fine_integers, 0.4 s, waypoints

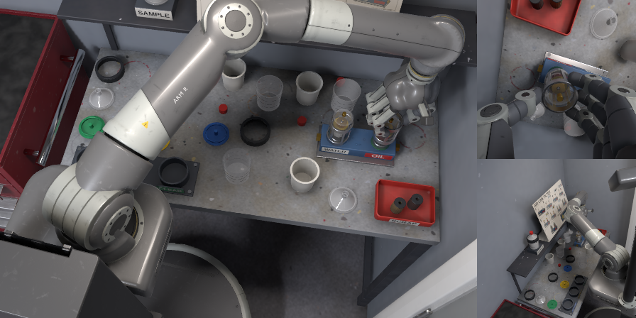R 506 -521 153, -3 4 -100, -34 94 5, 49, tips 0 -32 175, 30 25 176, 0 40 179, -30 26 176. Base. Camera -183 -330 1199, 43 12 -90, 24 -97 -1
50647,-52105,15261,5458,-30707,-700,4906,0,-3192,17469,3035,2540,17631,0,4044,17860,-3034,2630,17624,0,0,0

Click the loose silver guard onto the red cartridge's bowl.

50546,-52078,12152,5453,-30709,-656,3404,0,-517,16506,3034,1558,17334,0,1000,17060,-3034,1557,17324,-9,0,-5
